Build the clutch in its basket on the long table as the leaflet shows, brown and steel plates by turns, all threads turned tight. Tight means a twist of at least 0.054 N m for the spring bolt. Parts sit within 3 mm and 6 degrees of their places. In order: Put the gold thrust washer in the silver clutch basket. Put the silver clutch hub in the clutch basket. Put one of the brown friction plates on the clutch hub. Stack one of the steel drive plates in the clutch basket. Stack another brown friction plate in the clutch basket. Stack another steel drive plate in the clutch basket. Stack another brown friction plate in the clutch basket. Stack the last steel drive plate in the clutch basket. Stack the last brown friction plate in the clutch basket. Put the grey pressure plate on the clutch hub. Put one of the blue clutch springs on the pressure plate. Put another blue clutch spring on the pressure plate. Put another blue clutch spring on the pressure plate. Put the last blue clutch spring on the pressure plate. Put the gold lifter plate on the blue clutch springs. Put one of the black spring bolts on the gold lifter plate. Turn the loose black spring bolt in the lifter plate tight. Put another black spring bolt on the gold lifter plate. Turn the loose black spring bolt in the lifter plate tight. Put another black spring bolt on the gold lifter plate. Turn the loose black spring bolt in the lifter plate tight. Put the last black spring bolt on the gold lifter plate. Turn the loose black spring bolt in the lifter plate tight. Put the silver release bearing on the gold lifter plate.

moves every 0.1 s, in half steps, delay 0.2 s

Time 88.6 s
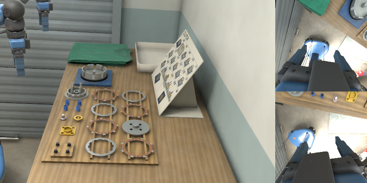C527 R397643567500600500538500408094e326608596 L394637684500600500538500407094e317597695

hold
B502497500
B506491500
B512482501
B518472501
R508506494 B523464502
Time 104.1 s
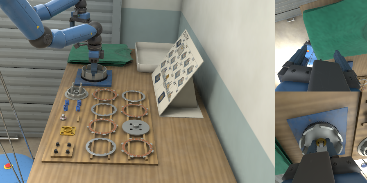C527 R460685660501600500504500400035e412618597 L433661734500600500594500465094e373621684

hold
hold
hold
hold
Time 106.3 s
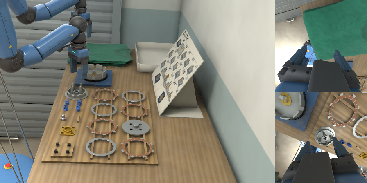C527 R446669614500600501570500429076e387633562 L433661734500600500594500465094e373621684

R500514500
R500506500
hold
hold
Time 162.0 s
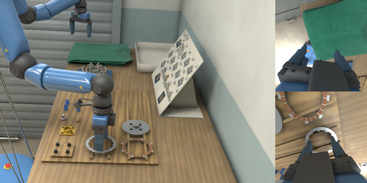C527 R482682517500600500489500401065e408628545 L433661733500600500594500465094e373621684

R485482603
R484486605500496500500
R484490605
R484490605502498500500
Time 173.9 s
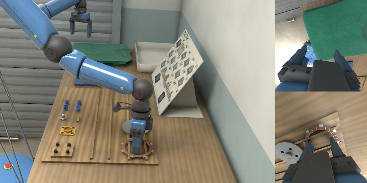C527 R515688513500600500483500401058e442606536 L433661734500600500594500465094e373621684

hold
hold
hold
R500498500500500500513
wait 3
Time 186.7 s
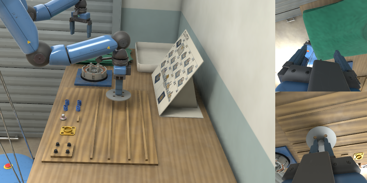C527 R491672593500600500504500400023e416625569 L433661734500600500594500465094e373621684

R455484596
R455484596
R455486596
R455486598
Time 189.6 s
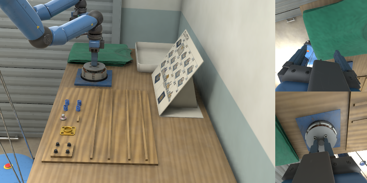C527 R460672660500600500504500400023e412618597 L433661734500600500594500465094e373621684

hold
R498500500
hold
hold
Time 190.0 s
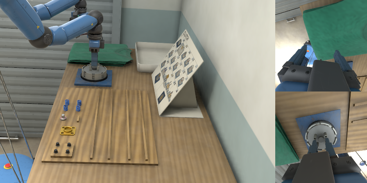C527 R460672660500600500504500400030e412618597 L433661734500600500594500465094e373621684

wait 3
R500488500
R500476494500498500500
R496476464500488500500
R492484429500478500500
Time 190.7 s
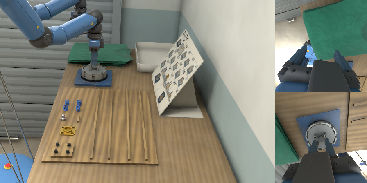C527 R460669659500600500506500400030e412618596 L433661734500600500594500465094e373621684

R489496407500472500500
R487506399498470500500
R487512397498470500500
R489512399500470500500
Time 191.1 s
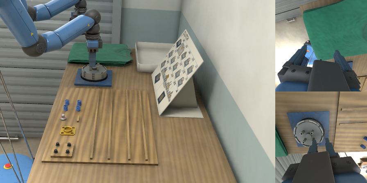C527 R458668641500600500525500403030e405626583 L433661734500600500594500465094e373621684

R489512401500470500500
R487512401498470500500
R487512401498470500500
R489512401498470500500
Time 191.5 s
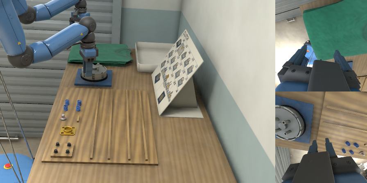C527 R455671616500600501549500413030e396631569 L433661734500600500594500465094e373621684

R489514399498470500500
R489516403498470500500
R491522413500472500500
R492528431500476500500
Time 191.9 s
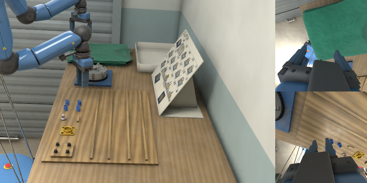C527 R453674594500600500568500426030e385633559 L433661734500600500594500465094e373621684

R494530462498486500500
R499526488
R502514500
hold
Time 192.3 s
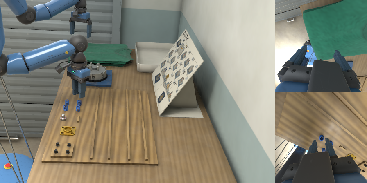C527 R452680587500600500574500433030e379633556 L433661734500600500594500465094e373621684

R500500500
hold
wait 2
R502512500
R502526500
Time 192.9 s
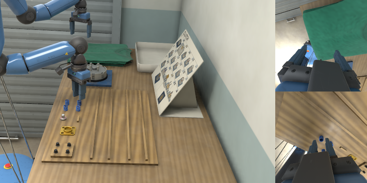C527 R452680587500600500574500433030e379633556 L433661734500600500594500465094e373621684

R500528500
R500522500
R498512500
hold
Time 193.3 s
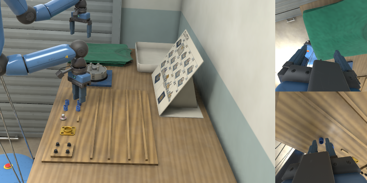C527 R452686587500600500574500432030e379633556 L433661734500600500594500465094e373621684

hold
hold
R500500500500500500470
hold
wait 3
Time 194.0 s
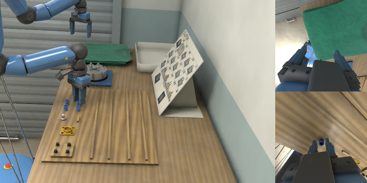C527 R452686587500600500574500432030e379633556 L433661734500600500594500465094e373621684

hold
hold
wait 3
R500486500
R502470504
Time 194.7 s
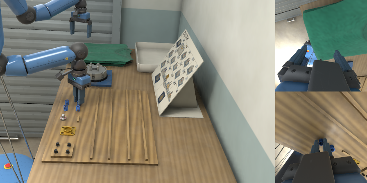C527 R452686587500600500574500432017e379633556 L433661734500600500594500465094e373621684

R504462530
R509460559
R514464579
R515470589
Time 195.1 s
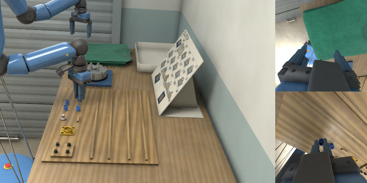C527 R453680592500600500574500432017e383633558 L433661733500600500594500465094e373621684

R515474593
R515474593
R513474591
R513476591
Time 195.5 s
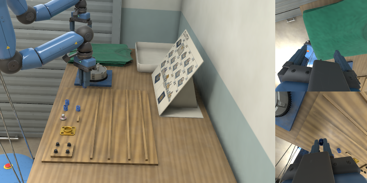C527 R457673614500600499574500432017e395632567 L433661734500600500594500465094e373621684

R515476591
R515474591
R515476593
R515478593
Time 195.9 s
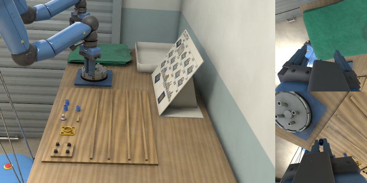C527 R459668632500600499574500432017e405627580 L433661734500600500594500465094e373621684

R515482593
R513486591
R512496583
R511508567
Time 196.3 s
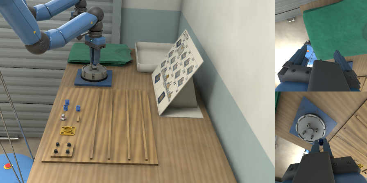C527 R463664655500600499574500432017e413618595 L433661734500600500594500465094e373621684

R506516536
R501518510
R500512500
R500504498
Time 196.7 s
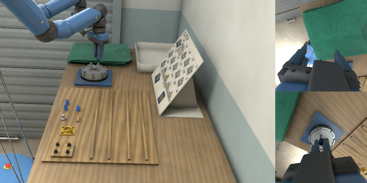C527 R465667665500600500574500432017e416613602 L433661734500600500594500465094e373621684

hold
hold
R500504500
R500510500
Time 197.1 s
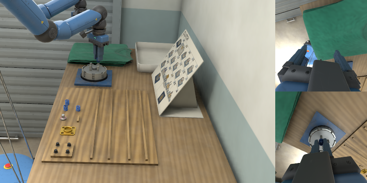C527 R465667665500600500574500432017e416613602 L433661734500600500594500465094e373621684

R500516498
R498520498
R498524500
R500524500
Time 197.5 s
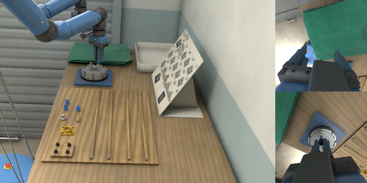C527 R465671665500600500574500432017e416613601 L433661734500600500594500465094e373621684

R500518500
R500512500
R500506500
hold
